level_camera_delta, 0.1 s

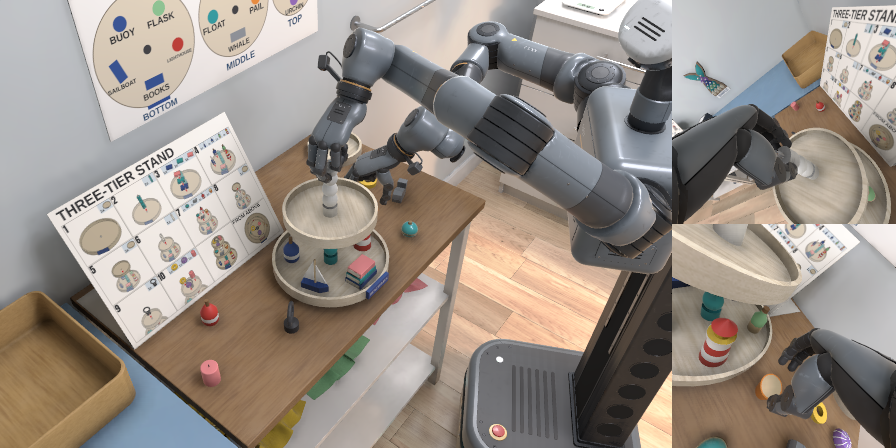R 74 899 1066, 0 100 0, -98 0 21, 49, tips 17 14 124, 26 79 125, 6 80 124, -13 40 67. L -16 703 920, 0 100 0, 52 0 85, 23, tips 17 -26 123, 25 -65 124, 6 -66 124, -13 -40 66. Base. Camera 970, 0 68 74, 100 0 0

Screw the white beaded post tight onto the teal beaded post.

R501500500500500500501t500500500i500500500r500500500 L501499500500554500485t501485497i500506499m500507498r500500497 B500500500
